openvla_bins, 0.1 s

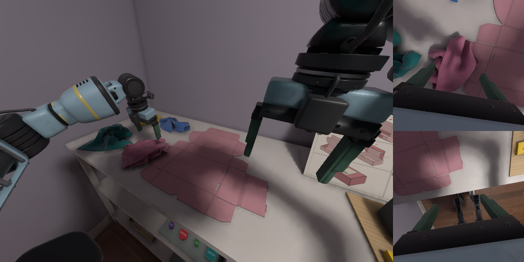R 144 48 217, -4 85 52, 87 29 -40, 99. L -211 5 578, 5 77 64, 87 28 -41, 105. Base. Head 29 30. Camera 410, 0 -87 -49

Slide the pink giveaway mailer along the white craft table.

122 128 150 134 125 135 167 129 140 136 128 128 128 240 128 128 128 128 128
